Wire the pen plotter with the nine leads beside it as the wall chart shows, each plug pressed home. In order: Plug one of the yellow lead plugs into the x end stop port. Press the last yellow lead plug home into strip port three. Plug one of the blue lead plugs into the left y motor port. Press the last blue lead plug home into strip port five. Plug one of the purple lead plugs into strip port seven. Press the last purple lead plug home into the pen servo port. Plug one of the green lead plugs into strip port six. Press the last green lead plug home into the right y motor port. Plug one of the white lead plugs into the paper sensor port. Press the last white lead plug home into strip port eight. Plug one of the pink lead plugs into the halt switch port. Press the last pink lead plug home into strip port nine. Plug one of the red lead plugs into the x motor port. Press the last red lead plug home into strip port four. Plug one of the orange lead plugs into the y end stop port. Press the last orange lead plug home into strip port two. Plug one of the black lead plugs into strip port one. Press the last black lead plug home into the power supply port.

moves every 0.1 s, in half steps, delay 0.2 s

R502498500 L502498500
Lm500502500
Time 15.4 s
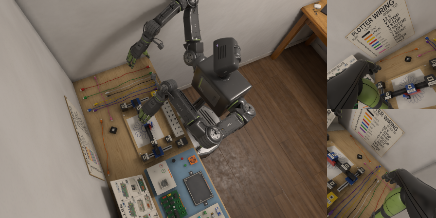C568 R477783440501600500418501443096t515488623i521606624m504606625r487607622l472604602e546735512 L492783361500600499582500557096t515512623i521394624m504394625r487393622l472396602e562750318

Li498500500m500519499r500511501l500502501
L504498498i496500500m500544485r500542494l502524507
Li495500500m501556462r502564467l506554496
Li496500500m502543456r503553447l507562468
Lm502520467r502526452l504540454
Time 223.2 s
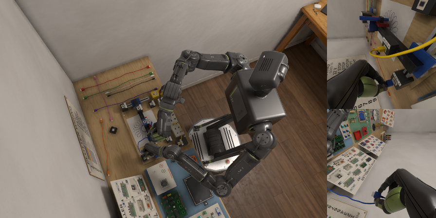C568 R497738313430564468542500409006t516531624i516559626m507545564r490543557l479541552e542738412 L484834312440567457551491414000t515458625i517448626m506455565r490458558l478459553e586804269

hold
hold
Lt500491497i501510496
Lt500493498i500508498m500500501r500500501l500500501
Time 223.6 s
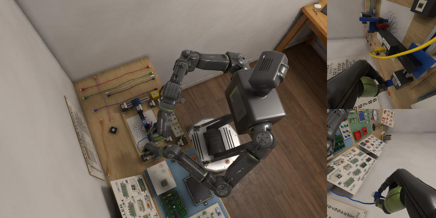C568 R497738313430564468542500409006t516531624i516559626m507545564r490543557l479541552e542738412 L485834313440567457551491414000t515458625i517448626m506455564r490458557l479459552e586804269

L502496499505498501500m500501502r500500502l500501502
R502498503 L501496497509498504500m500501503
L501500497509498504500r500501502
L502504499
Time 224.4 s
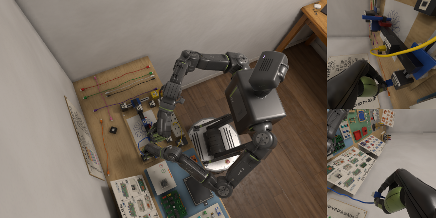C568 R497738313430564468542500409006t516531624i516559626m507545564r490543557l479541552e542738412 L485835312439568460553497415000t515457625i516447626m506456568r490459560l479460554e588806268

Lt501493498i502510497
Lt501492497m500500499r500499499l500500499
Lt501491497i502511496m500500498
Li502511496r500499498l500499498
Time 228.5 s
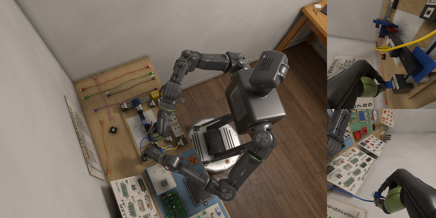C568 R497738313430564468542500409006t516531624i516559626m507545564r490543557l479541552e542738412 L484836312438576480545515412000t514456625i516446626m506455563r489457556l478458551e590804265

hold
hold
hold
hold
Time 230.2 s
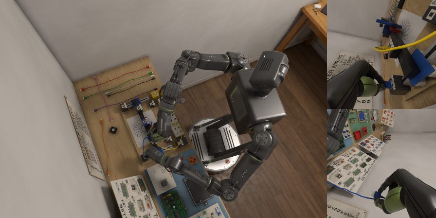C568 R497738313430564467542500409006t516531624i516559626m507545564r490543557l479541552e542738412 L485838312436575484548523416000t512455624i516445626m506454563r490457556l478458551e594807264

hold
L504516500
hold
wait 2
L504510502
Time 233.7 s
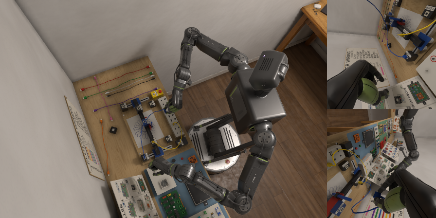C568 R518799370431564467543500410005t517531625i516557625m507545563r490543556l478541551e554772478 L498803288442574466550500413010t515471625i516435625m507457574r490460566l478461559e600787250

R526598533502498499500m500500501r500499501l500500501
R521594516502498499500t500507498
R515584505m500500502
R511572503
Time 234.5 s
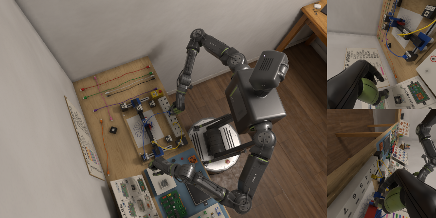C568 R525835380432565466544499410006t516531625i516558626m507545565r490543557l478541552e568786488 L498803288442574466550500413010t515471625i516435625m507457574r490460566l478461559e600787251

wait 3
R500498500
R499498498 L502498499
hold
hold
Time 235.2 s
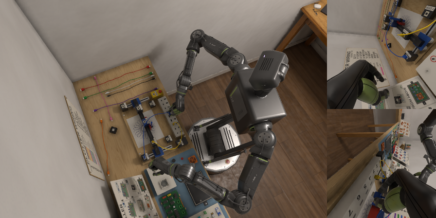C568 R525837380432565466544500410006t516531625i516558626m507545565r490543557l478541552e568788488 L498803288442574466550500414010t515471625i516435625m507457574r490460566l478461559e600787250

hold
R502486499 L509488508t500503500i500498501
R502472499 L516476516
R501460497 L522462522
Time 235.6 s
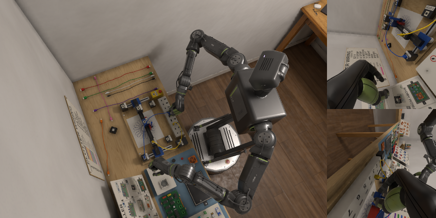C568 R525837380432565466544500410006t516531625i516558626m507545565r490543557l478541552e568788487 L498803288442574466550500414010t515471625i516435625m507457574r490460566l478461559e600787250

R500452496499500498500 L527456526501500502500
R499444494498500497500 L531452530504508507500
R495436491496500493500 L533452529509518511500
R495430487493498492500 L533456525514530520500
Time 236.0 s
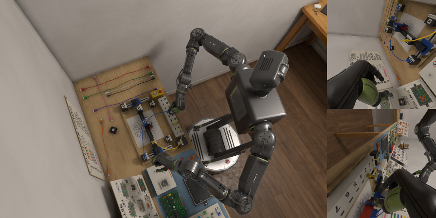C568 R525829379433566466544499410006t516531625i516558626m507545565r490543557l478541552e567785488 L502796293441574467550501413014t515474625i516433626m507457574r490460566l478461559e600785250

R494424485491498489500 L532460519517538525500
R492422482490498487500 L530464515519540528500
R490422478489496485500e478472485 L527466515521542532500
R489424476488496484500 L525468516521544532500
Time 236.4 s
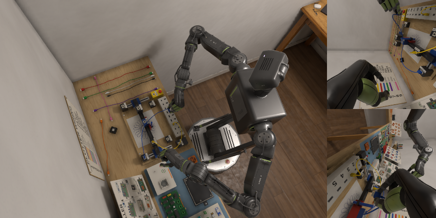C568 R523814376438568462545491411006t516531625i516558626m507545565r490543557l478541552e564779487 L508786299425566490527516405014t515474625i516433626m507457574r490460566l478461559e608784246

R488426475488498484500 L522468515521544532500
R486428471487498482500 L523466517521544532500
R485430470487498482500 L524466518519544533500
R484432468487496482500 L524466521519544533500
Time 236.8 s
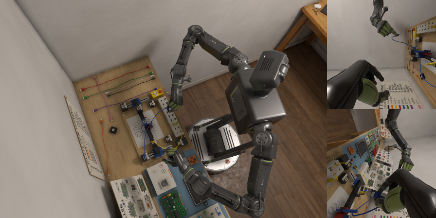C568 R521798371447572455545479413006t516531625i516558626m507545565r490543557l478541552e559774484 L513779303414546524490532406014t515474625i516433626m507457574r490460566l478461559e615789246

R484434465487496482500 L521466525520544530500
R482436462486498483500e467488459 L516466528520544530500
R481438458486498483500e467488454 L509468532518542531500
R481440455488498484500e465488451 L502472536516538528500
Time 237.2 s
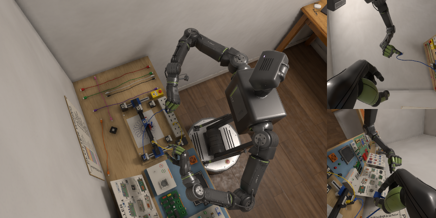C568 R517784363459574447543464417006t516531625i516558626m507545565r490543557l478541552e553772477 L518771309420520556454539420014t515474625i516433626m507457574r490460566l478461559e610801252

R482444453489498485500e467488447 L493476541513534523500e428512548
R481448451490498487500 L486484547510526517500
R480442449491498492500 L481480548507516512500
R484458452493500492500t500508498i502491497r500500501l501500501 L480492541503508505500e456508544
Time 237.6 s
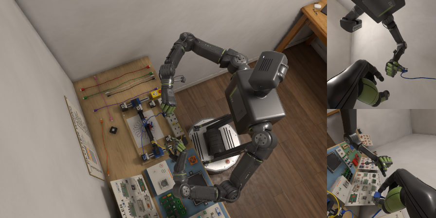C568 R513772352469574440539453421006t516531625i516558626m507545565r490543557l478541552e546770467 L518765317436498577427535441014t515474625i516433626m507457574r490460566l478461559e596807263

R486458455495500496500t499507498i501492497 L482492533e467506535
R487466461 L490496519e482502517
R490470467t500508498 L500496507
R493478472
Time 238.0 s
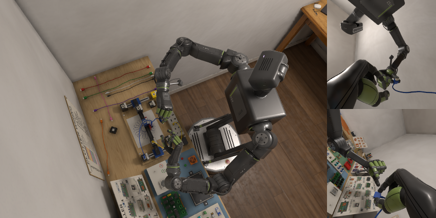C568 R509763342473573437538448424006t516530625i516558626m507545565r490543558l478541553e540766455 L513763325441494580423533446014t515474625i516433626m507457574r490460566l478461559e586808271

R494484478
R496492489
hold
R502496503
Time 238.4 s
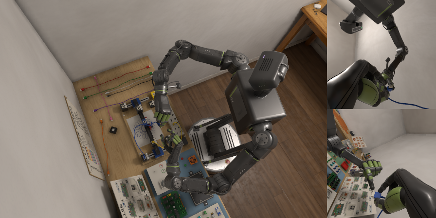C568 R507759336473573437538448423006t515530625i516558625m507545565r490543558l478541553e538763448 L513763325441494580423534446014t515474625i516433626m507457574r490460566l478461559e586808272

hold
hold
hold
hold
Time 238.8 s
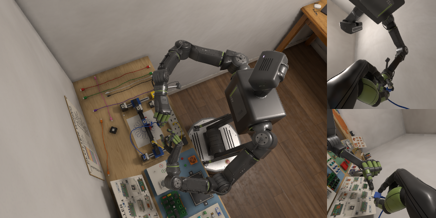C568 R507758336473573437538448424006t515530625i516558625m507545565r490543558l478541553e538763447 L513763325441494580423534446014t515474625i516433626m507457574r490460566l478461559e586808272

hold
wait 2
L500498507t500496499i500505499
L495496512498498501500t500491498i500509498m500500498r500500498l500499499
L493494516499496503500t500497499i500504499m499500500r500501500l501500500
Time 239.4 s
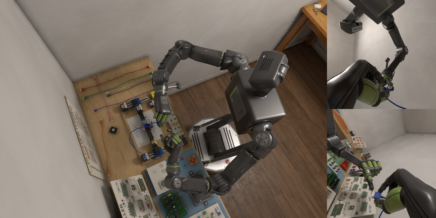C568 R506759336473573437538448424006t515530625i516558625m507545565r490543558l478541553e538763447 L513763325441494580423534446014t515474625i516433626m507457574r490460566l478461559e586808272

Rt502508498i501493498 L491494517498494504500t500495499i500505499m500500499r500500499l501500499
L490496519498494504500t500504501i500497501m500500501r500500501l500500501
L489494520498496504500t500499500i500502500l500499500
L489494520499496503500t500502501i500496501l500500501
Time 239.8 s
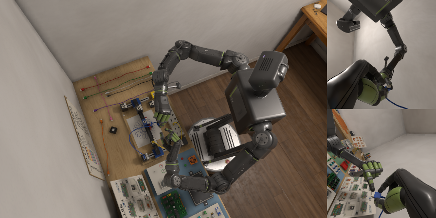C568 R506759336473573437538448424006t516530625i516558625m507545565r490543558l478541553e538763447 L511762328439494579424532443005t515468623i516439625m506457573r490460565l479461559e585808273

L489494518499496503500t500501501
L494496513499496503500
L497496511i499499500
L500496507498498501500
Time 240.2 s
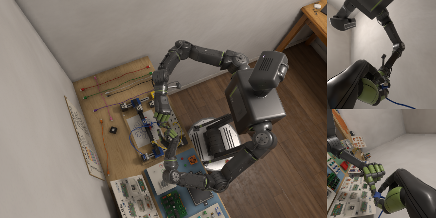C568 R506759336473573437538448424006t517531625i516558626m507545565r490543558l478541553e538763447 L508762331436493577425530441008t515470624i516437625m507457574r490460566l479461560e583807275

hold
hold
hold
L502496503501502497500
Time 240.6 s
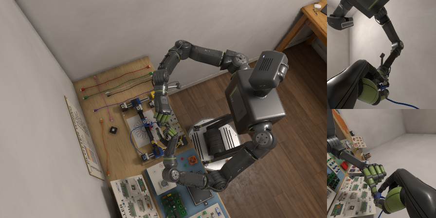C568 R507759336473573437538448424006t517531625i516558626m507545565r490543558l478541553e538763447 L507761333435493576426529439009t515470625i515436625m507457574r490460566l479461560e582807275

L500496504500504496500
L500496504500504496500
L500496504500504496500
hold
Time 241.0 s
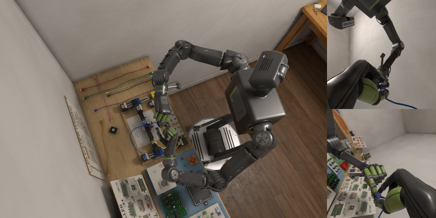C568 R506759336473573437538448424006t517531625i516558626m507545565r490543558l478541553e538763447 L507761333436495577425530441009t515470625i515436625m507457574r490460566l479461560e581807276

hold
hold
Lt500494500i501505500
hold
Lt500494500i501505500
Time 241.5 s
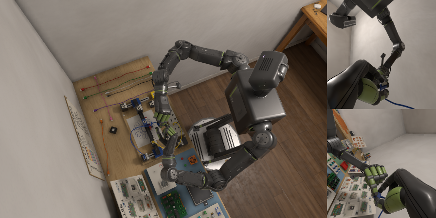C568 R506759336473573437538448424006t517531625i516558626m507545565r490543558l478541553e538763447 L507761333438496578425531442009t515470625i515436625m507457574r490460566l479461560e581806276

Lt500494500i500505500
Lt500495500i500505500
Lt500498499i500502499
Lt501494498i501506498m500500499r500500499l500500499
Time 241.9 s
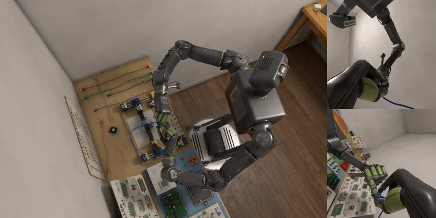C568 R506759336473573437538448424006t517531625i516558626m507545565r490543558l478541553e538763447 L507761333437496578425531442000t515464625i516441626m507457574r490460566l479461560e581806276

Lt501490496i502510496m500500497r500500497l500500497
Lt501488496i502512496l501500497
Lm500500497r500500497
Lt501488496i502512496m500500497r500500497l501499497
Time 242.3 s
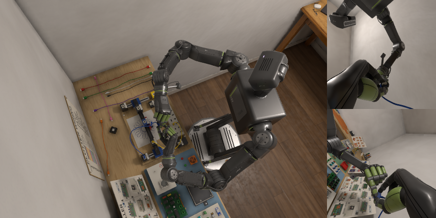C568 R506759336473573437538448424006t517531625i516558626m507545565r490543558l478541553e538763447 L507761333437496578425531442000t515463624i516442626m507457572r490460564l479461558e581806276

Lm500500497
Lm500500497r500500497
Lm500500497r500500497l500500498
hold
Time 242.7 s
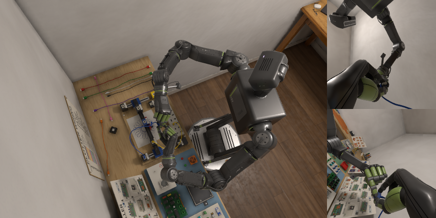C568 R506759336473573437538448424006t517531625i516558626m507545565r490543558l478541553e538763447 L507761333438496578425531442000t515463624i516443626m507457569r490460561l479460555e581806276

Rt500504499i501496499 Lm500500497r500499497l500500498
Rt499500500i500499500
Rt500498500i500502500
Rt500496500i499504500 Lm500499498r499499499l500499499
hold
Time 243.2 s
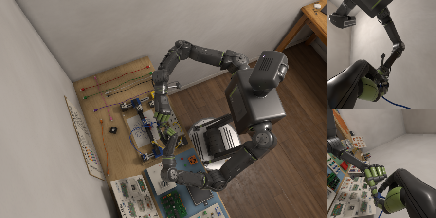C568 R507759336473573437538448424007t516530625i516559626m507545565r490543558l478541553e538763447 L507761333438496578425531442000t515463624i516443626m507456565r490459557l479460552e581806276

Ri499504500
Rt500501500i500503500m500500502r500500502l500499502 Lr500498499l500499499
Rt499502500m499499507r500501504l500498505
R501498502501500497500r500498506
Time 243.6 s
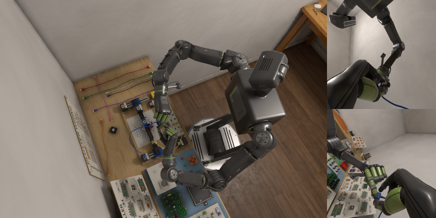C568 R506759336473573437538448424012t516526625i515563626m507545565r490543558l478541553e538763447 L507761333438496578425531442000t515463624i516443626m507455563r490458557l478459552e581806276

R499496503501496495500m499500504l500500503
R497492502503494494500m500500502r500499502l500500502
R495492503504494491500m500500502r500500502
R494492501506494490500r500500502
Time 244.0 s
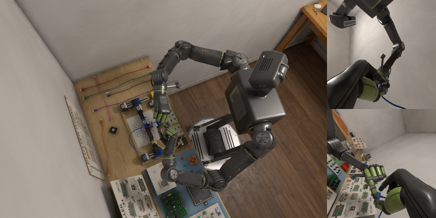C568 R506758336476574437538447424011t515528625i515565626m506544571r490541564l478540558e538763447 L507761333437496578425531442000t515463624i516443626m507455563r490457556l478458551e581806276

R493492504506492490500m500500502l501500501
R495492503504492491500r500499501
R497494502504494491500
R499496503
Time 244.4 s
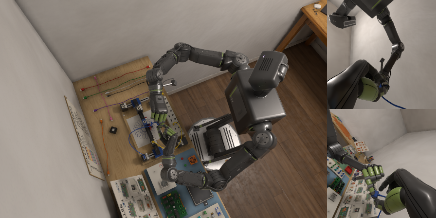C568 R504757336485578439538447424011t515528625i515565626m506544574r490541566l478539559e537762442 L507761333437496578425531442000t515463624i516443626m507455563r490457556l478458551e581806276

hold
hold
hold
hold
hold
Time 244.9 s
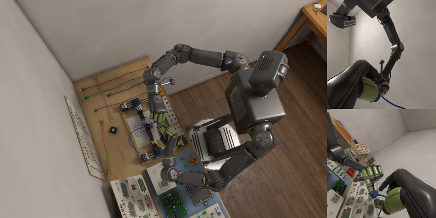C568 R504757336488579440537447424011t515528625i515565626m506544574r490540566l479540559e536761440 L507761333437496578425531442000t515463624i516443626m507455563r490457556l478458551e581806276

hold
Rt500504499i500496499
Rt500507498i501493498m500500498r500500498l500500498
Rt499505500i500494500m500500501r500500499l500499500
Rm500500501r500500501
Rt500501501i500498501m500500501r500500501
Rt500504500i500495500l500500501
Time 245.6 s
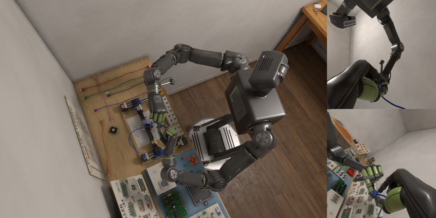C568 R504757337488579440537447424003t515534624i516559625m506544574r490540565l479539558e536761440 L507761333437496578425531442000t515463624i516443626m507455563r490457556l478458551e581806276

Rt501505500i501494500
Rt500505500i501494500
Rt500505500i501494499
Rt500505500i501493498
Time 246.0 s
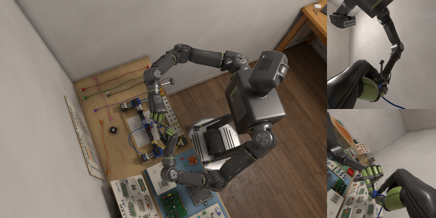C568 R504757337488579440537447424000t515537624i516555626m506544574r490540566l478539560e536761440 L507761333438496578425531442000t515463624i516443626m507455563r490457556l478458551e581806276

Rt500506500
Rt500507499
Rt500506498
Rt501509496i502488496m500500497r500500497l501500498
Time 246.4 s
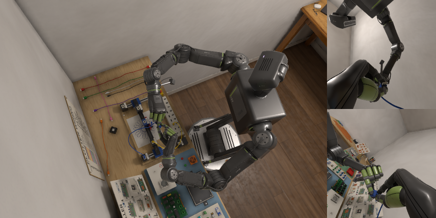C568 R504757337488579440537447424000t515540625i516554626m506544574r490540566l478539560e536761440 L507761333437496578425531442000t515463624i516443626m507455563r490457556l478458551e581806276

hold
Rt501509497m500500497r500500497l501501497
Rm500500497r500500497l501500497
Rm500500497r500500497
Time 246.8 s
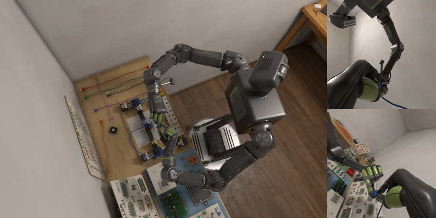C568 R504757337488579440537447424000t515541625i516553626m506544572r490540564l479539558e536761440 L507761333437496578425531442000t515463624i516443626m507455563r490457556l478458551e581806276

Rm500500497r500500497l500500498
Rm500500497r500500497l500500498
Rm500500497l500501498
Rm500500497r500501498
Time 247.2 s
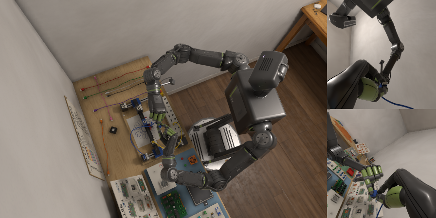C568 R504757337488579440537447424000t515541625i516553626m506544568r490540561l479539555e536761440 L507761333438496578425531442000t515463624i516443626m507455563r490457556l478458551e581806276

Rm500501498l500501499
Rl500501499 Lt501494498i501506498
Rr499501499 Lt501500500i500501500
Rr499501499l500501499 Lt500502500i500498500
Lt500504500i500496500
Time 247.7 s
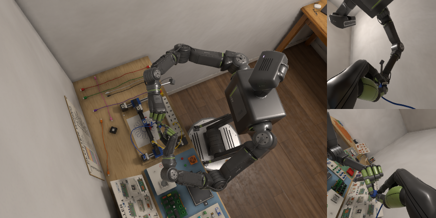C568 R504757337488579440537447424000t515541625i516553626m506545565r491541558l479540553e536761440 L507761333438496578425531442000t515463624i516443626m507455563r490457556l478458551e581806276

Rr500501499 Lt499508500i499492500m500500502r500501502l500501501
Rt500506498i501492498r500501500 Lt499508500i499492500m500501505r500503504l501503503
Rt500505498i501493498m500499501r500500501l500499501 L504498502t500505500i499496500m500501504r500501505l501502505
Rm500499502r500500502l501499502 Lt500502500m500501507r500501503
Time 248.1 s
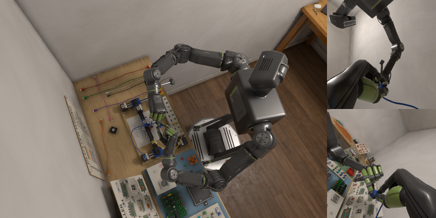C568 R504757337488579440537447424000t515541625i516553626m506545565r490542557l478541552e536761440 L507761333437496578425531442005t516467625i516438626m507455563r490457556l478458551e581806276

Rr500500502 Lr500499504l500500502
Rm500500502r500500502 Lm499500505l500499503
Rl500500501 L507498496r500499503
L515498487m500500502r500500502l500500503
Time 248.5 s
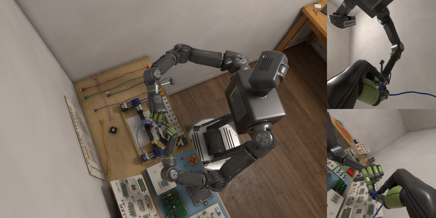C568 R504757337488579440537447424000t515540625i516552626m506544566r490542559l479540554e536761440 L507761333437496578425531442012t515472625i515434626m507457571r490459561l479461556e581806276

L523498475499498498500
L530498469498496497500r500501501
L534498467493490492500r500501501e537496460
L531496470487484485500l501500501
